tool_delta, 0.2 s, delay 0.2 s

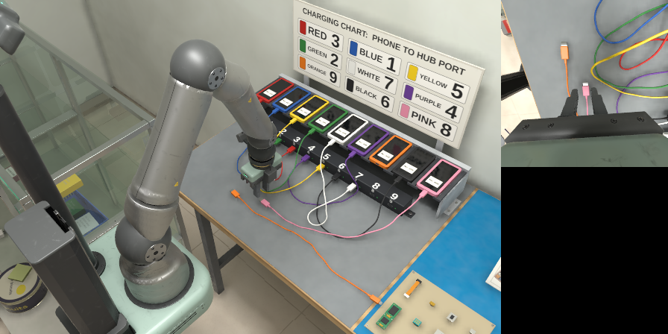R -41 1000 901, -6 100 6, 74 1 67, 24. Base. Camera 1879, -5 71 70, 100 7 0

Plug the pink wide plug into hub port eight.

R499501513500500500500
